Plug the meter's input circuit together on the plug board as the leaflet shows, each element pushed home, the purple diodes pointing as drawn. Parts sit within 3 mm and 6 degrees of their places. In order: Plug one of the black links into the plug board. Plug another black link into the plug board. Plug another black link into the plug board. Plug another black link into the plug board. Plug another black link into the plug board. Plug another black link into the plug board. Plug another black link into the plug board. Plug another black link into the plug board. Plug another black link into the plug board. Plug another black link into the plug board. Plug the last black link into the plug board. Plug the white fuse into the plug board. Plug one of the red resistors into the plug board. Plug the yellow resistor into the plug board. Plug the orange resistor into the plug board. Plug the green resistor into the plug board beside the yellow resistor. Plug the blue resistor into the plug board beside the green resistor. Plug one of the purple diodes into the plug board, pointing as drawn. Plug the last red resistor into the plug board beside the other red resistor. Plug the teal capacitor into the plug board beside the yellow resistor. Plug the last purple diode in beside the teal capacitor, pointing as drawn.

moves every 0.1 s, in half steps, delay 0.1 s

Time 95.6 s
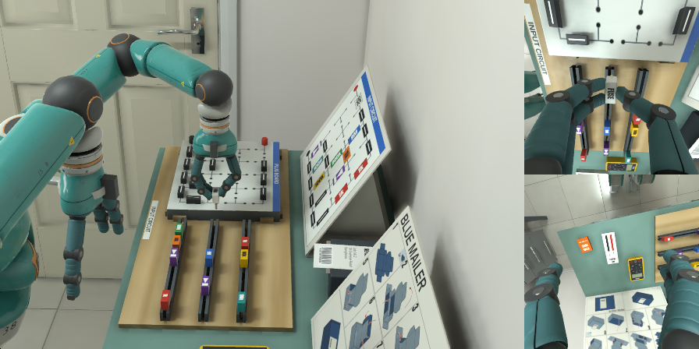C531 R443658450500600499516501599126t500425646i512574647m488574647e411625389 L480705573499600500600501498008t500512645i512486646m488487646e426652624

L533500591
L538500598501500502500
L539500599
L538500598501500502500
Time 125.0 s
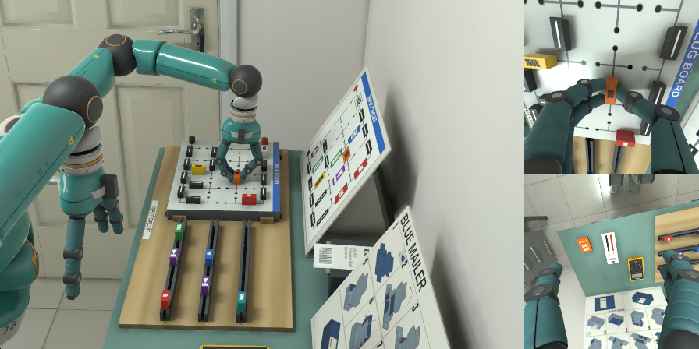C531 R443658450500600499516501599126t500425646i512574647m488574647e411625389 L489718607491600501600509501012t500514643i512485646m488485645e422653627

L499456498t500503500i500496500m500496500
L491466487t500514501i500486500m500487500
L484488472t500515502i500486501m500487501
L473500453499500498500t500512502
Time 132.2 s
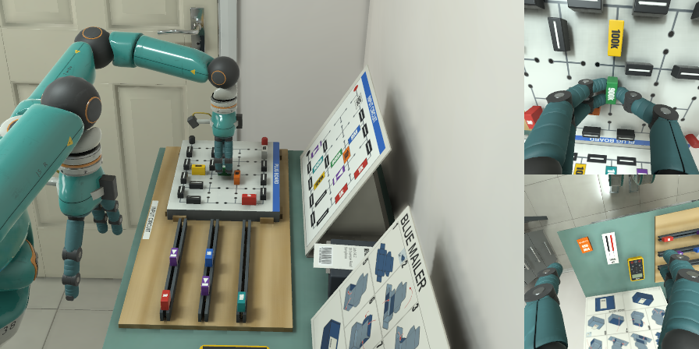C531 R443658450500600499516501599126t500425646i512574647m488574647e411625389 L481718615499600496500504600007t500512644i512488646m488488646e408651631

hold
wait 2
L502500499t500478488i500519491m500519491
L500502500t500492497i500507498m500507498
L500500500t500501500i500499500m500499500
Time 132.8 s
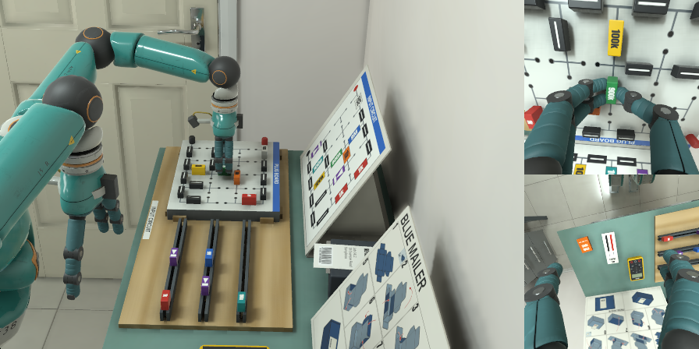C531 R443658450500600499516501599126t500425646i512574647m488574647e411625389 L481718615499600496500504600008t500513644i512488646m488488646e408651631

L500494500t500502500i500498500m500498500
L500476500t500503500i500497500m500497500
L499458498500502500500t500503500i500496500m500496500
L499468488500512500500t500513501i500487500m500487500
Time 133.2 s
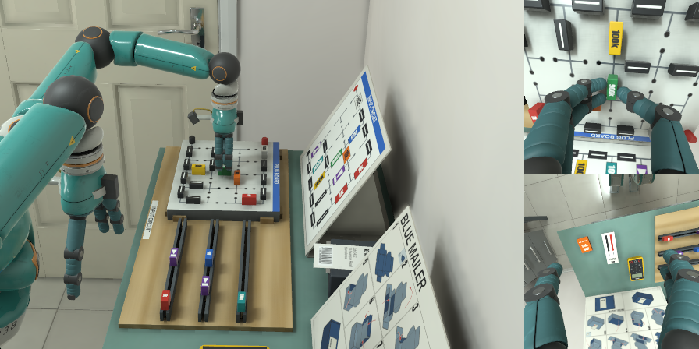C531 R443658450500600499516501599126t500425646i512574647m488574647e411625389 L481713615498600496501504600015t500517644i512484646m488484646e408651631

L500490478500522500500t500514501i500485500m500485500
L498500462502528499500t500512501
L497500446502534499500
L498500436500536500500i500497500
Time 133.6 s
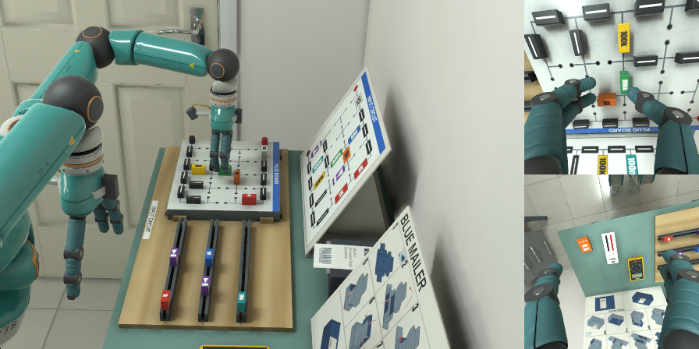C531 R443658450500600499516501599126t500425646i512574647m488574647e411625389 L480711608499600497518503598042t500530645i512471646m488471646e409651631

L497500432500536500500
L497500429502536499500t500501500
L496500430502536499500
L497500432500536500500
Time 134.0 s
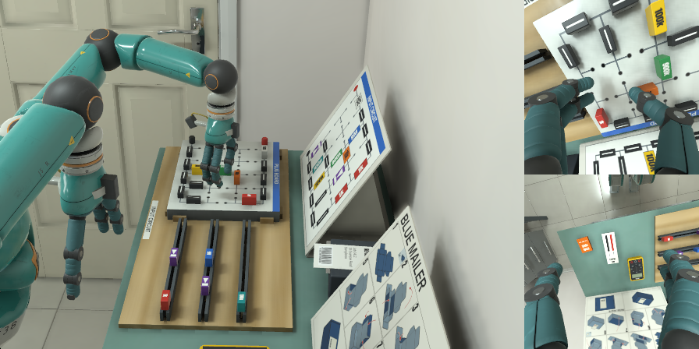C531 R443658450500600499516501599126t500425646i512574647m488574647e411625389 L480711593498600498545502590045t500532645i512469646m488469646e414651629

L497500432500536500500
L497500432500534500500
L497502432500534500500e538500481
L496502430500536500500
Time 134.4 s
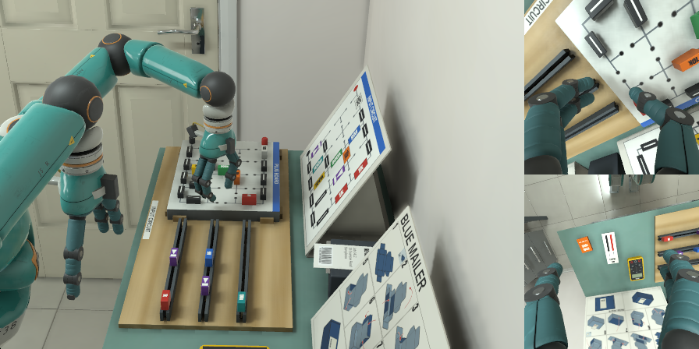C531 R443658450500600499516501599126t500425646i512574647m488574647e411625389 L479711576498600499570502572045t500532645i512469646m488469646e424653626

L497498429499536498500
L497500432499534498500
L497500432500536500500
L496500430500536500500
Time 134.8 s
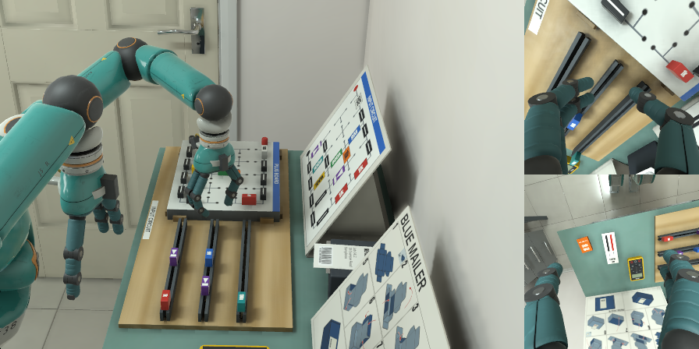C531 R443658450500600499516501599126t500425646i512574647m488574647e411625389 L478711561498600500587501550045t500532645i512469646m488469646e433654620

L497500429500536500500
L497500432499536498500
L497500432499536498500
L496504435499534498500e539498458
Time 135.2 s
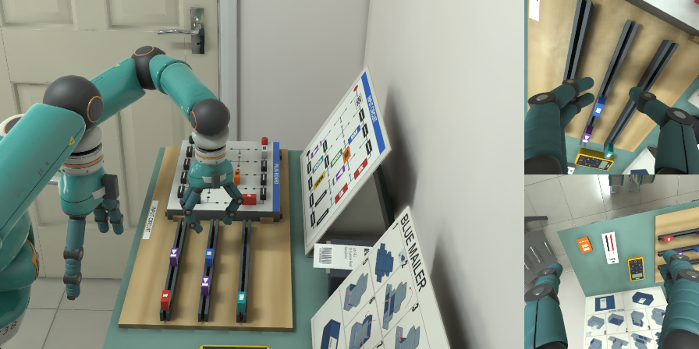C531 R443658450500600499516501599126t500425646i512574647m488574647e411625389 L478711545499600500597501524045t500532645i512469646m488469646e444656612

L497508439500534500500e538502460
L498510451500530500500e531508467
L499512467499524498500
L499508484499514498500
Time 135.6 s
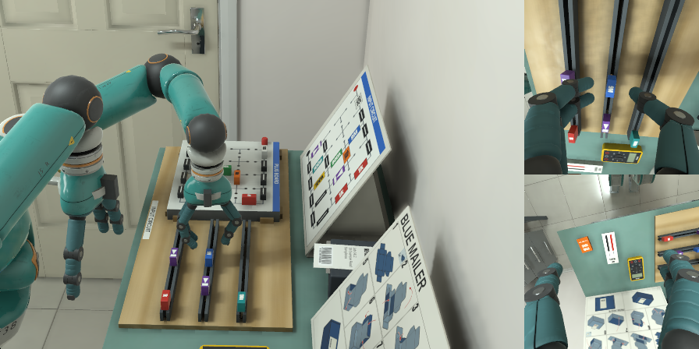C531 R443658450500600499516501599126t500425646i512574647m488574647e411626389 L477713534500600500600500501045t500532645i512469646m488469646e450657604

L498502494
hold
L500502500500500500500
L501504502t500496500i500504500m500503500
L501516502t500488500i500512500m500511500
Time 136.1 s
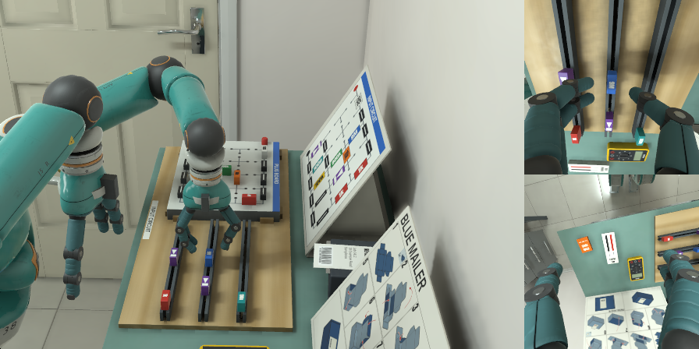C531 R443658450500600499516501599126t500425646i512574647m488574647e411626389 L477714534500600500600500499045t500532645i512469646m488469646e451657604

L501528502t500488500
L500528500t500488500i500512500m500511500
L500518500t500489500i500512500m500511500
L500508500t500495500i500505500m500510500
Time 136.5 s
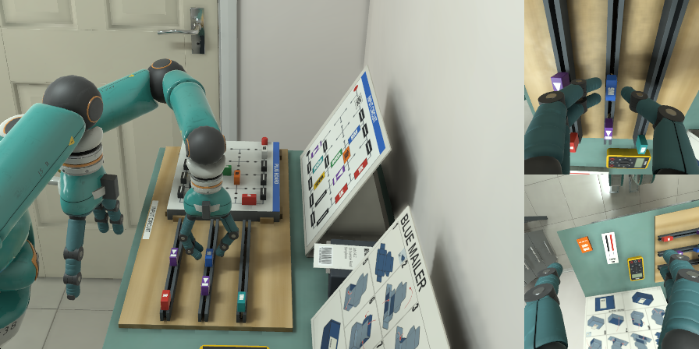C531 R443658450500600499516501599126t500425646i512574647m488574647e411626389 L477719534500600500600500499019t500518646i512482647m488481646e451659604

Lt500495500i500505500m500504500
Lt500495498i500504499m500502499
L500500500t500485493i500511495m500509496
L500488500t500478488i500517492m500516493
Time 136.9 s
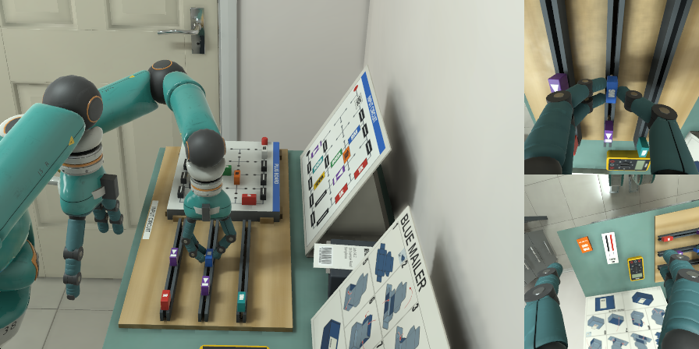C531 R443658450500600499516501599126t500425646i512574647m488574647e411626389 L477719534500600500600500499011t500514646i512487647m488486647e451659604

L500474500500498500500t500478489i500517492m500516493
L500452500500490500500t500478489i500518492m500517493
L501440502500480500500t500478488i500519491m500518492
L503446512501470502500
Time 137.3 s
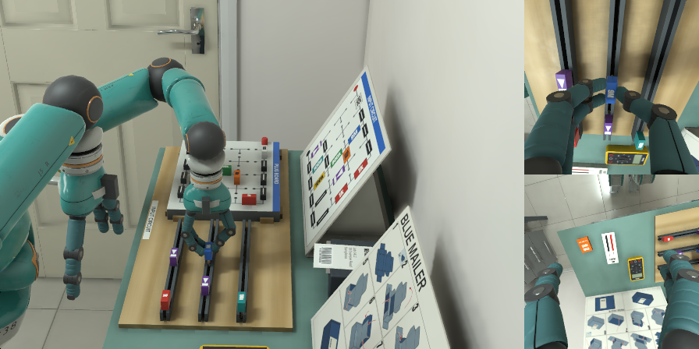C531 R443658450500600499516501599126t500425646i512574647m488574647e411626389 L477714534500600500600500502008t500512645i512487646m488486646e451657604

L505462525499466503500
L509480542499464503500
L515494560501464502500
L517502571500464500500e459490540
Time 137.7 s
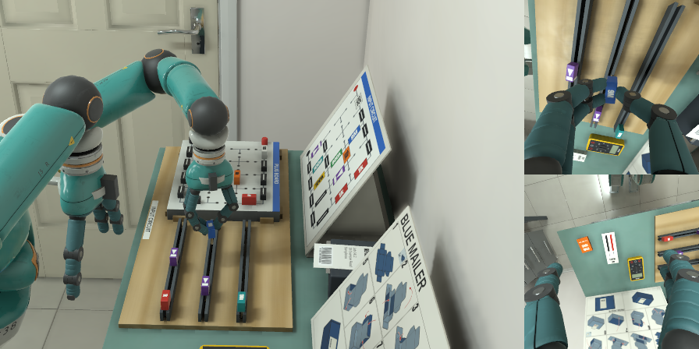C531 R443658450500600499516501599126t500425646i512574647m488574647e411626389 L479705541499600500595501530008t500512644i512487646m488486646e446654609

L518502575498464501500
L518498575498466501500
L518500575501466502500
L519500577501464502500
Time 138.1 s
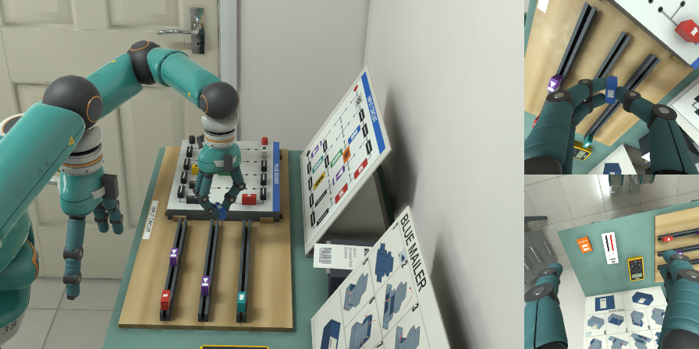C531 R443658450500600499516501599126t500425646i512574647m488574647e411625389 L483705557498600499584502555008t500512644i512487646m488486646e436653617

L519500577500464500500
L519500577500464500500
L518500575498466501500
L518500575498466501500
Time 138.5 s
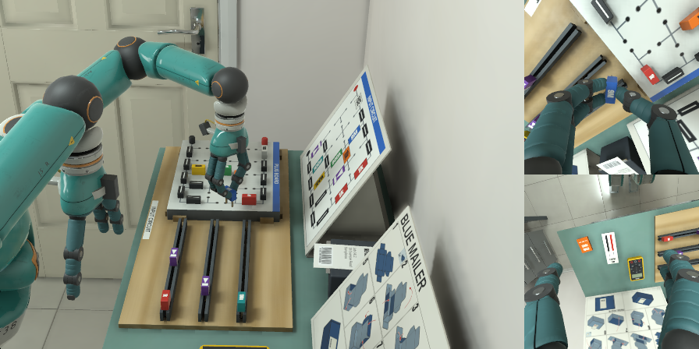C531 R443658450500600499516501599126t500425646i512574647m488574647e411625389 L486705572498600498568503573008t500512644i512487646m488486646e430653622

L518500575500464500500
L519500577500464500500
L519500577500466500500
L519500577500464500500
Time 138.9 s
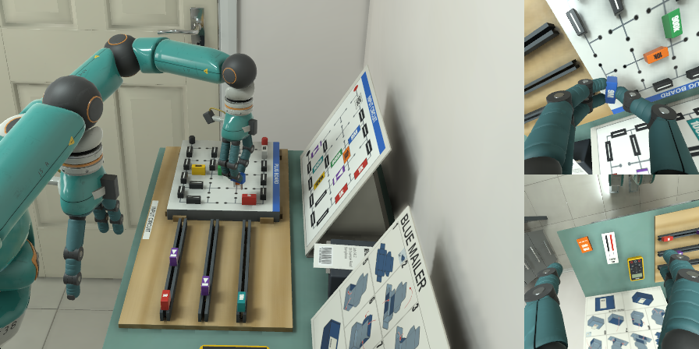C531 R443658450500600499516501599126t500425646i512574647m488574647e411625389 L490705589498600496546504589008t500512644i512487646m488486646e425653625

L518500575500464500500
L516502574498464501500
L516504566498466501500
L513506554500470500500
